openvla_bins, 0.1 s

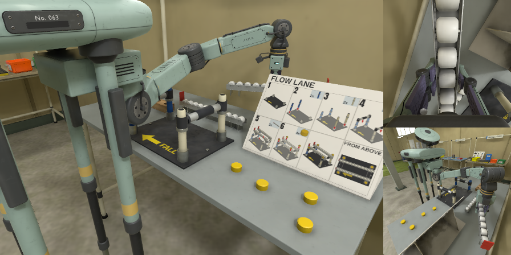R 351 -162 1083, 2 90 43, -34 41 -85, 33. Base. Camera 485, -2 -91 -42

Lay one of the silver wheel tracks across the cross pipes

113 117 121 127 104 117 1 128 128 128
